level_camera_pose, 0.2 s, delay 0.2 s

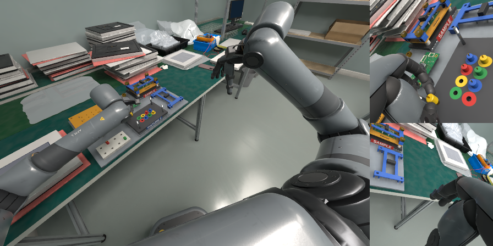R 147 263 441, 0 100 0, -29 0 96, 96, tips 17 -13 122, 29 106 123, 6 107 125, -18 107 121. L -275 444 441, -1 100 2, 28 2 -96, 1, tips 17 -32 107, 25 -56 109, 6 -44 64, -13 -41 57. Base. Camera 527, 0 75 66, 100 0 0
R537566360500600500471500596096t500500500i500500500m500500500r500500500 L431611360499600502528502404001t500500500i500500500m500500500r500500500 B500500500

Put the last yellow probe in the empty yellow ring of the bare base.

L440618372499600503528503404000t501495498i500505497m500499499r500499499
